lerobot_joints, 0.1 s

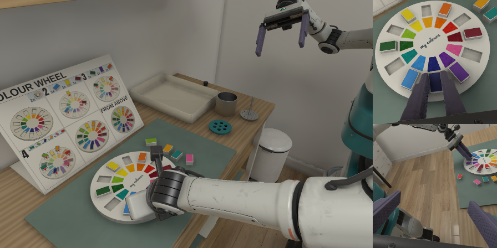R joints 61 36 -37 100 -63 89 -16, 400 -38 340, -27 81 -52, 90 2 -43, 128. L joints 74 86 -104 84 -57 32 -51, 484 515 43, 52 -25 -81, -44 -90 0, 23. Torso joints 392. Base. Camera 193 780 576, 46 -67 -58, -81 -59 4
{"right_j1.pos": 60.9, "right_j2.pos": 35.6, "right_j3.pos": -37.0, "right_j4.pos": 100.0, "right_j5.pos": -62.6, "right_j6.pos": 89.0, "right_j7.pos": -15.8, "right_grip.pos": 100, "left_j1.pos": 74.3, "left_j2.pos": 85.9, "left_j3.pos": -103.8, "left_j4.pos": 83.9, "left_j5.pos": -56.7, "left_j6.pos": 32.4, "left_j7.pos": -50.7, "left_grip.pos": 18, "t1.pos": 391.9, "forward.pos": 0.0, "left.pos": 0.0, "turn_left.pos": 0.0}

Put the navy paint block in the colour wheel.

{"right_j1.pos": 60.9, "right_j2.pos": 35.6, "right_j3.pos": -37.0, "right_j4.pos": 100.0, "right_j5.pos": -62.6, "right_j6.pos": 89.0, "right_j7.pos": -15.8, "right_grip.pos": 100, "left_j1.pos": 74.2, "left_j2.pos": 85.9, "left_j3.pos": -103.9, "left_j4.pos": 83.8, "left_j5.pos": -56.6, "left_j6.pos": 32.3, "left_j7.pos": -50.8, "left_grip.pos": 29, "t1.pos": 391.9, "forward.pos": 0.0, "left.pos": 0.0, "turn_left.pos": 0.0}
